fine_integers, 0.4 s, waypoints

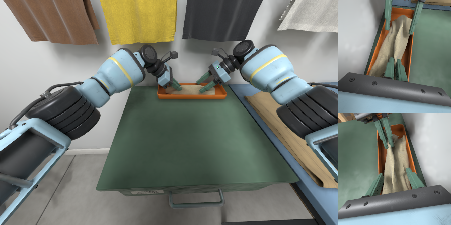R 729 -158 850, 3 68 -73, 100 3 7, 62. L 724 -49 844, 13 -67 -73, -99 -2 -16, 7. Base. Head 0 45. Camera 242 0 1151, 71 0 -71, 0 -100 0
72936,-15790,84950,-17438,-18579,-7637,6217,72436,-4856,84353,17968,-18803,8596,693,0,0,0,-16,7855

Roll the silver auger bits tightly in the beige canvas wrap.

72936,-15790,84150,-17444,-18625,-7686,6269,72467,-4835,84307,17974,-18871,8696,672,-29,-20,2,-32,7828
